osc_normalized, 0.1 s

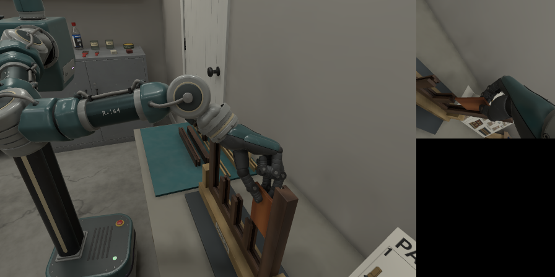R 593 -631 255, 9 -51 -85, 99 12 4, 1, tips 15 38 124, 24 53 126, 6 55 125, -10 43 56, -22 42 51. Base. Camera 425 -944 571, 17 85 -51, 98 -19 1

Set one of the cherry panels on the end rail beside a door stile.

[0.006, -0.011, -0.008, 0.020, 0.004, -0.002, 1.00, 0.000, 0.000, 0.000, 0.000, 0.000, 0.000, 0.000, 0.000, 0.000, 0.000, 0.000, 0.000, 0.000, 0.000, 0.000, 0.000, 0.000, 0.000]
